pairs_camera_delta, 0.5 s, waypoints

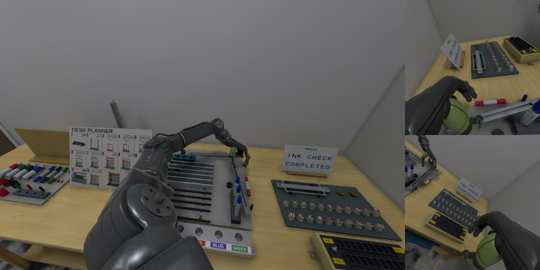R 500 201 148, 0 84 55, 22 -53 82, 36, tips 15 21 124, 24 72 125, 6 73 125, -10 40 66, -22 39 60. L 181 145 708, 7 99 11, -99 8 -13, 36, tips 15 -21 124, 23 -72 125, 6 -73 125, -10 -40 66, -21 -39 60. Base. Head 58 33. Camera 617, 0 -84 -55

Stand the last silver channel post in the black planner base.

R: position x=+0 y=+0 z=+0 rotation rx=+0.1 ry=+0.0 rz=+0.0 grip=-1 thumb thumb_x=+0 thumb_y=+0 thumb_z=+0 index index_x=+0 index_y=+0 index_z=+0 middle middle_x=+0 middle_y=+0 middle_z=+0 ring ring_x=+0 ring_y=+0 ring_z=+0 little little_x=+0 little_y=+0 little_z=+0 | L: position x=-4 y=+19 z=+6 rotation rx=+0.9 ry=+4.7 rz=+3.7 grip=+1 thumb thumb_x=+0 thumb_y=+0 thumb_z=+0 index index_x=+0 index_y=+0 index_z=+0 middle middle_x=+0 middle_y=-1 middle_z=+0 ring ring_x=+0 ring_y=+0 ring_z=+0 little little_x=+0 little_y=+0 little_z=+0 | base forward=+0 left=+0 turn_left=+0.0
